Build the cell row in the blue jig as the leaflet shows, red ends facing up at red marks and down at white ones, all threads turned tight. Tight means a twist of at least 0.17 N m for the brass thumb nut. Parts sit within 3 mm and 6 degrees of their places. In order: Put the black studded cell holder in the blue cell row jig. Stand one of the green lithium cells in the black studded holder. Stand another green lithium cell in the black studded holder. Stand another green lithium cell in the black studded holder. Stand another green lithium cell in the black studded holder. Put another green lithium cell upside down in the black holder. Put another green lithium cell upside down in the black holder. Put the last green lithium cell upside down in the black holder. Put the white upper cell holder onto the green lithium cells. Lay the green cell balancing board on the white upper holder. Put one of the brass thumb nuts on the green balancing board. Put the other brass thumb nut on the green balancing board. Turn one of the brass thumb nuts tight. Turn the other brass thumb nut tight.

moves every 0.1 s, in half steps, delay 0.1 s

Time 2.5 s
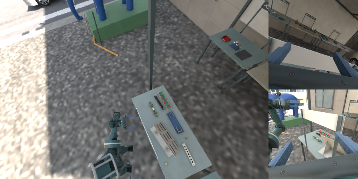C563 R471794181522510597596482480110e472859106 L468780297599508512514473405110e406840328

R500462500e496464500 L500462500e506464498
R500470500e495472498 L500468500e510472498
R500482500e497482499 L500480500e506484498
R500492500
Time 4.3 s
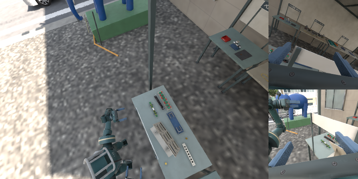C563 R465787204507510599598482495110e477853130 L445774318596508527528473408110e380834339

B484531564
B483533568
B482534571
B482535574
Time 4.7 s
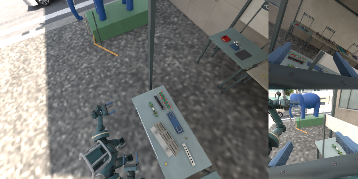C563 R454787231488510599597482514110e480853160 L413774339589508545545473415110e345834347

B481537577
B480538578
B479539580
B480538580
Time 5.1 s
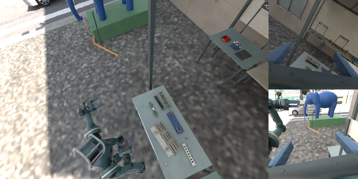C563 R435787259466510594592482535110e475853196 L370774355577508564563473427110e302834348

B480538579
B481537577
B481536575
B482535573
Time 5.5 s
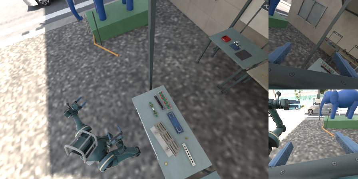C563 R408787283445510583581482556110e462853231 L322774361560508580578473444110e258834338

B483533569
B484531565
B485530562
B486527556
